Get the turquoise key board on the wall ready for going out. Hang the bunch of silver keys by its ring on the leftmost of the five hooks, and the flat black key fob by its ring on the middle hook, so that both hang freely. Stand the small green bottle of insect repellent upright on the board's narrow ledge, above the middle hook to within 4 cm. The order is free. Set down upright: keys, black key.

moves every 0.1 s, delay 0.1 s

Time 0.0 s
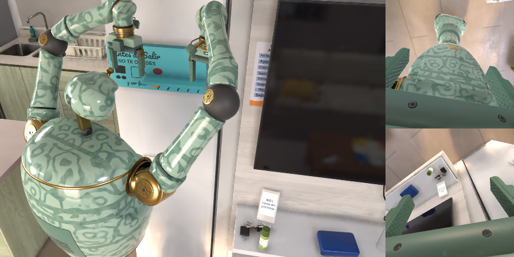C534 R514626497500600500415500552110e519605433 L444625520501600500586499449110e380603530

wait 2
R500503500e500503500 L500503500e500503499
R500507500e500507500 L500507500e499506499
R499510499e500511500 L499510499e499510499
R499513499e500514500 L499513499e499513499
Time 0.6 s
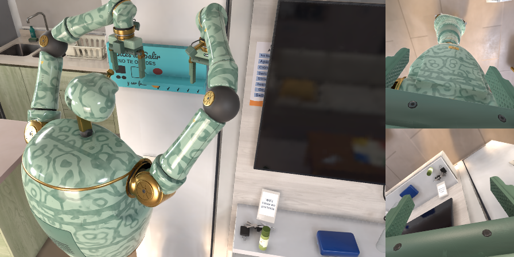C534 R514629497500600499415500552110e519608433 L444628520501600500586499449110e380606530

R500516500e500518501 L500516500e500517499
R500519500e500521501 L500520500e500519499
R500522500e502523500 L500523500e499522500
R500526500e504525499 L499525500e499523502
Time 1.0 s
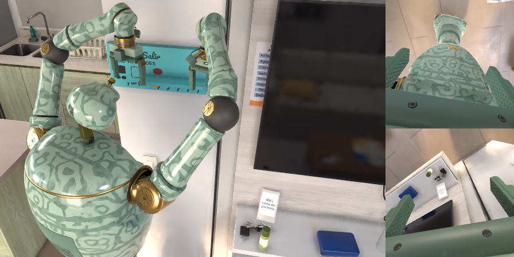C534 R514637497500600499415500552110e519616433 L444636520501600500586499449110e380613529

R500527500e505525499 L500526500e499524504
R499525499e504524500 L500525500e499523503
R499522500e501522500 L500522499e500522501
R500520500e500521501 L499520499e500521499
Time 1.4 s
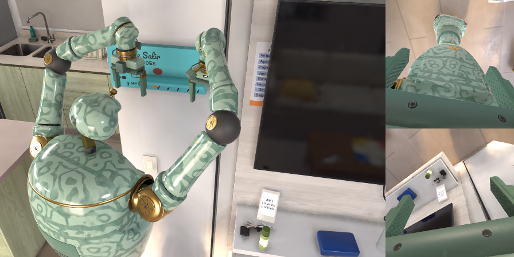C534 R514648497500600499415500552110e521626433 L444646520501600500586499449110e380623531

R500520500e500521500 L499520500e500521499
R499521499e501522500 L499521500e500521500
R499522500e501522500 L500522500e500522501
R500521500e500521501 L500521500e500521500
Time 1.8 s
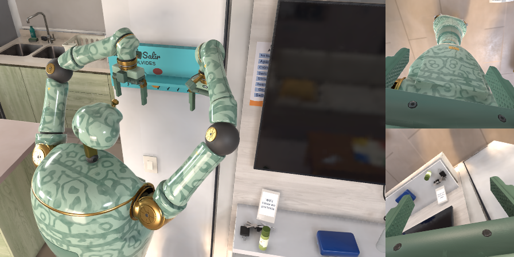C534 R514657497500600500415500552110e521635433 L444655520501600500586499449110e380632531

R500521500e501522500 L500521500e500521501
R500521500e501521500 L500521500e500521501
R500520500e501521501 L500520499e501521501
R500520500e500521501 L500520500e500521500
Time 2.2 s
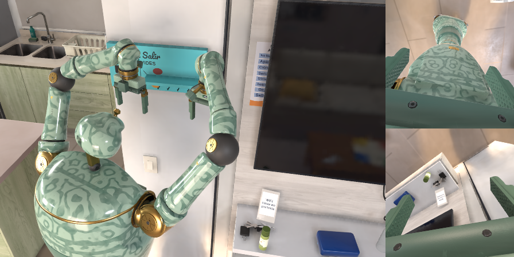C534 R514666497500600499415500552110e521644433 L444664520501600500586499449110e380641531

R499522499e501522500 L500522500e500522501
R499522499e501522500 L499522500e500522501
R500521500e501522501 L499520499e500522501
R500522500e502523501 L500521500e501522502
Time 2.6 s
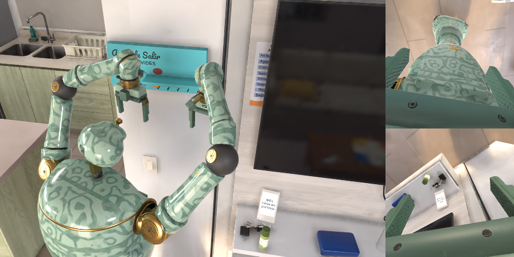C534 R514675497500600500415500552110e522653433 L444673520501600500586499449110e380650532

R500522500e502522501 L500522500e501522502
R500521500e501522501 L500522500e500521501
R500520500e500521501 L500520500e501521501
R499521499e502522501 L500522500e501522502
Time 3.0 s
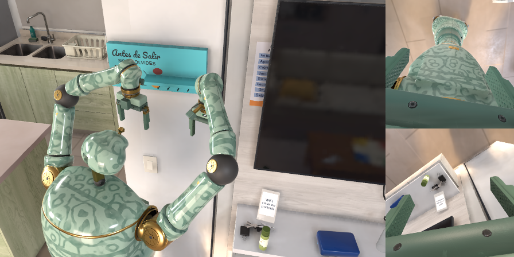C534 R514684497500600500415500552110e523663434 L444682521501600500586499449110e380659532

R499522500e502522501 L500522499e501522502
R500523500e503523501 L500523500e501522503
R500521500e502522501 L500521500e501522503
R500521500e502522501 L500521500e501522503
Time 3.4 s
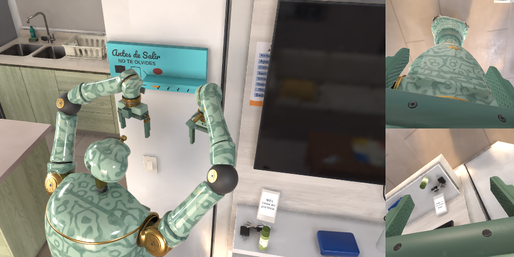C534 R514693497500600499415500552110e524672434 L445692521501600500586499449110e380668533

R500522500e503522501 L499521500e501522503
R500521500e502522501 L499521500e501521503
R500520500e502521502 L500520500e501521502
R500521500e503522502 L500522499e501522504
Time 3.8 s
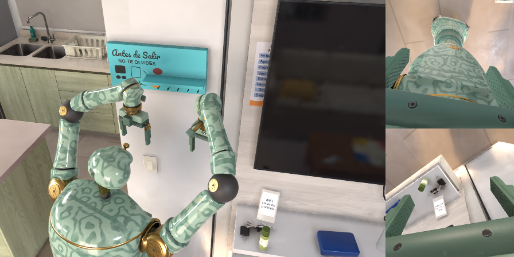C534 R514702497500600499415500552110e524681434 L445700521501600500586499449110e380677535

R500522499e503523501 L500522499e501522504
R500522499e503523501 L500522500e501522504
R499521499e503522502 L500521500e501522504
R499521500e504523502 L499521500e501522505
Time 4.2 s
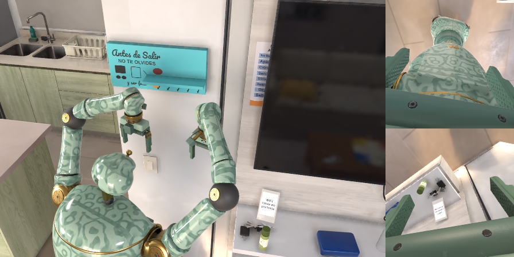C534 R514711497500600500415500552110e526691435 L445710521501600500586499449110e381686536

R499521500e503522502 L499521500e501522505
R500521500e503522502 L500521500e502522504
R500520499e503522502 L500520499e502522504
R500519499e502521502 L499519499e502521503
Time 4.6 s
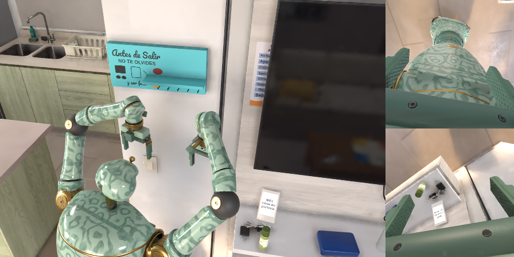C534 R514720497500600500415500552110e527700435 L445719521501600500586499449110e382696538

R499516499e499519501 L499516499e501519501
R499513499e499515501 L499513499e501516501
R499509499e500511501 L499509499e501511501
R499506499e502507501 L499506499e501507502
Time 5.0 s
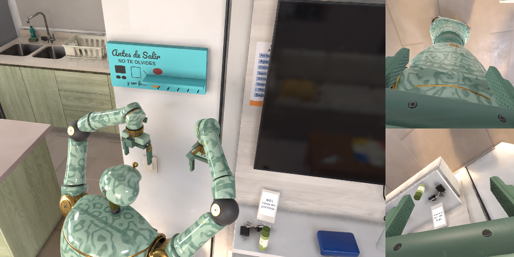C534 R514726497500600500415500552110e527707436 L444724520501600500586499449110e382702539

R499503499
R499501499 L500501499
hold
hold
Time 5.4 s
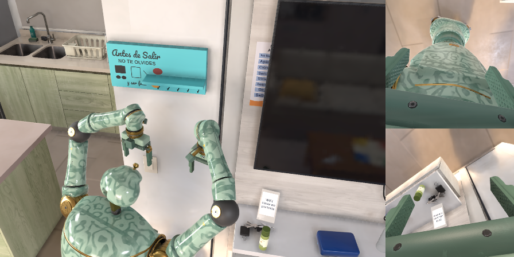C534 R514726496500600500415500552110e528708436 L444725520501600500586499449110e382703539

hold
R510511504499494499460
R520522509497488498460 L499500500
R529532513495484498460 L500500500
R533537516495481498488
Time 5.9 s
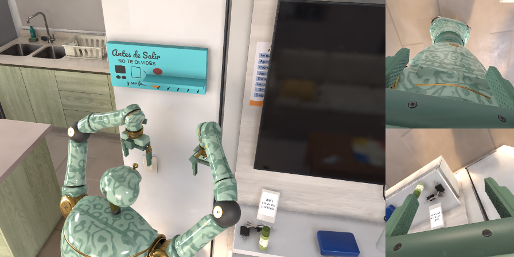C534 R519732499501600497409503542070e531711438 L444725520501600500586499449110e382703539

R535539516495480498500
R535539516495479497500
R535539516495479497500
R535539517495479497500
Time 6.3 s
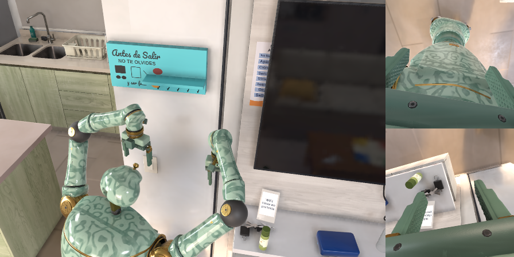C534 R534749506506599490401508514068e538717443 L444725520501600500586499449110e382703539

R535539517495480497500
R535539517495480497500
R536539516495480497500
R536539517495479497500
